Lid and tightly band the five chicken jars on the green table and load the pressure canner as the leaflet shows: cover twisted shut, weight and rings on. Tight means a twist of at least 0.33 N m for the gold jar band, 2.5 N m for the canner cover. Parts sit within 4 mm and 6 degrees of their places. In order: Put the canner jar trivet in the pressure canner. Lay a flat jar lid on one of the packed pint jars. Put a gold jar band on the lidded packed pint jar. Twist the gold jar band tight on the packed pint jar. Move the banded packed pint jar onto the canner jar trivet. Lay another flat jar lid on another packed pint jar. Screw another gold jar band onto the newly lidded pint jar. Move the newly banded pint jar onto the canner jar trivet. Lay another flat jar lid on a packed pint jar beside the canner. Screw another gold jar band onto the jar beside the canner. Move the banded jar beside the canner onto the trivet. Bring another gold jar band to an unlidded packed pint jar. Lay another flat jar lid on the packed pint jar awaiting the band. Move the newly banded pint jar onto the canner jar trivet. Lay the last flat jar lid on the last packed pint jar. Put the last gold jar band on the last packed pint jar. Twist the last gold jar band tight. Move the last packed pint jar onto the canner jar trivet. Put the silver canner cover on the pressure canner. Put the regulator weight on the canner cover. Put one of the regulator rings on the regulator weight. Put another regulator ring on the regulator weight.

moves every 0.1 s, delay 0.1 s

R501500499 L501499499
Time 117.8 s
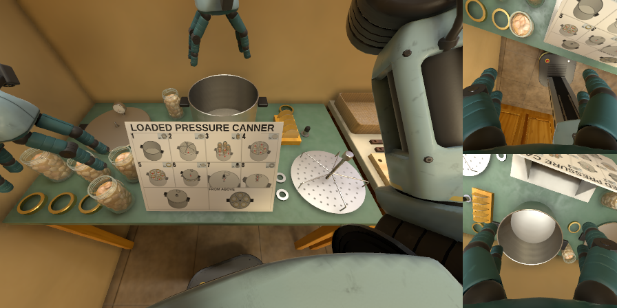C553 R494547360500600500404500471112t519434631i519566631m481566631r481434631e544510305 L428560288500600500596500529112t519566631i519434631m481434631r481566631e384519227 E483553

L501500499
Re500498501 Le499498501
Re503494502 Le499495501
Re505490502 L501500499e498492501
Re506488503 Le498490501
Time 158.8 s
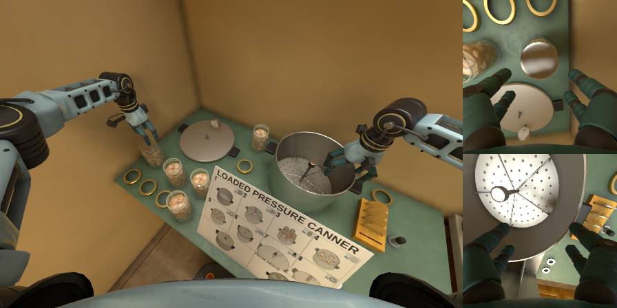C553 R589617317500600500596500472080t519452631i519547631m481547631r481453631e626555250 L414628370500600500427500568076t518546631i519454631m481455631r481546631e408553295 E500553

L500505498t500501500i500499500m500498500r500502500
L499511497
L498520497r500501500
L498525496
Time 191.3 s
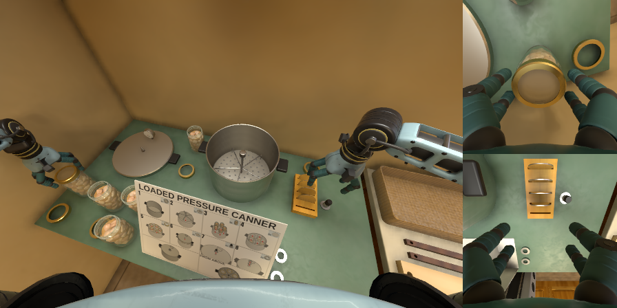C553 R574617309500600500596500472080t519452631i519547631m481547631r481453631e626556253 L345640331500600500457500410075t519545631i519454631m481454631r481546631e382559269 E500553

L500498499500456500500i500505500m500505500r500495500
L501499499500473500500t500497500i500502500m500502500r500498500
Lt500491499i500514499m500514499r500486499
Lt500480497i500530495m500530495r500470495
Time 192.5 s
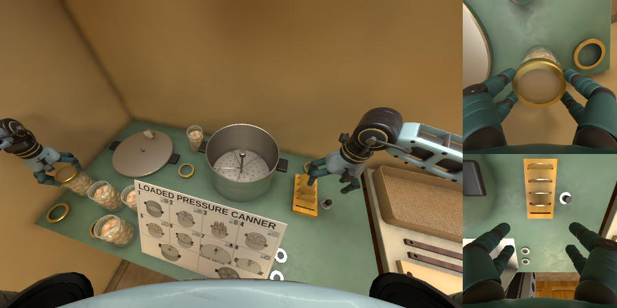C553 R574617309500600500596500472080t519452631i519547631m481547631r481453631e625556253 L344640331500600501418500442060t519537630i519461631m481462631r481537631e381559269 E500553

L501506498500570500500
L500508498499570500500
L500509498499570500500
L500510498499569500500
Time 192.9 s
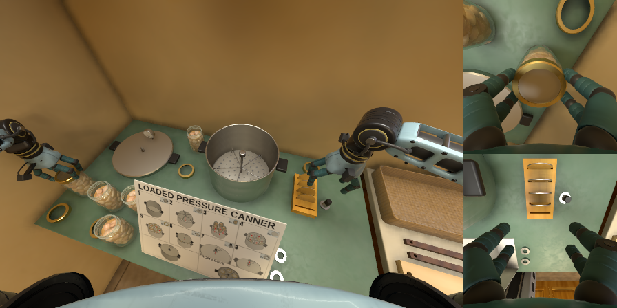C552 R573617310500600500596500472080t519452631i519547631m481547631r481453631e625556254 L344641332500600500402500521060t519537630i519461631m481462631r481537631e381561270 E500553

L500511498500569500500
L499511497500569500500
L499511497500568500500
L499511498499558500500
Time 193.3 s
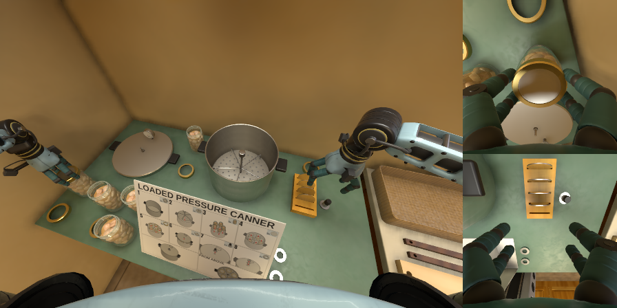C552 R573617310500600500596500472080t519452631i519547631m481547631r481453631e624556254 L344641332500600501447500585060t520537630i519461631m481463631r481537631e381562270 E500553

L498510498499546501500e501502503
L498510499500529500500e502499502
L498510499500515500500e501499501
Le501502501
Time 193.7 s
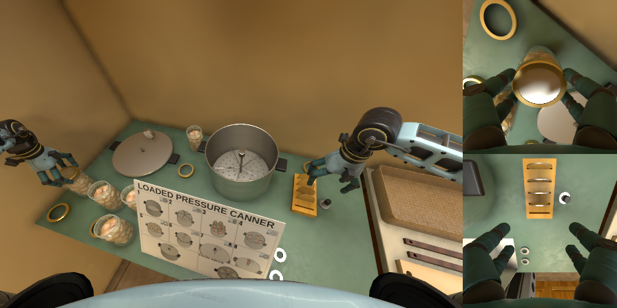C552 R573617310500600500596500472080t519452631i519547631m481547631r481453631e624556254 L344641332500600500476500597060t520537630i519461631m481463631r481537631e381561271 E500553

hold
hold
hold
L498506499
L498501499
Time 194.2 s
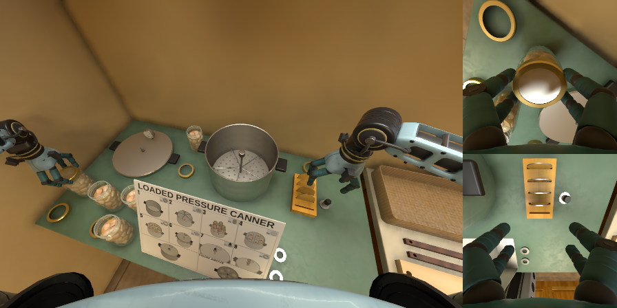C552 R573617310500600500596500472080t519452631i519547631m481547631r481453631e624556254 L344641332500600500476500597060t520537630i519461631m481463631r481537631e381561271 E500553

L498493499
L500484499
L505473499
L514461499500500500500
